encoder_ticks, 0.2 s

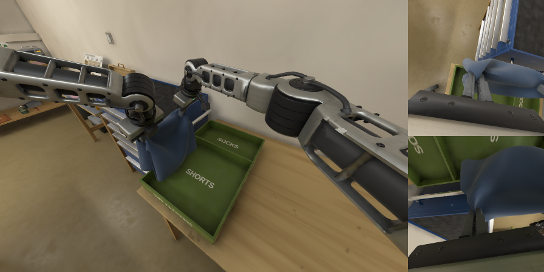R joints 92 -8 -92 36 -84 63 -17, 631 94 1068, 31 35 -88, -85 52 -10, 4. L joints 116 36 -118 112 -101 83 -50, 472 201 1068, 36 32 -88, 80 -59 12, 8. Torso joints 484. Base. Head 0 40. Camera 125 0 1366, 76 0 -65, 0 -100 0
3100,1959,999,2453,1089,2761,1854,4,3366,2460,703,3327,893,2991,1481,8,484,0,0,2048,2048,2505

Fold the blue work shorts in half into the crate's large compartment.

3086,1964,991,2466,1078,2735,1864,0,3363,2455,678,3332,872,2971,1497,6,484,0,0,2048,2048,2506
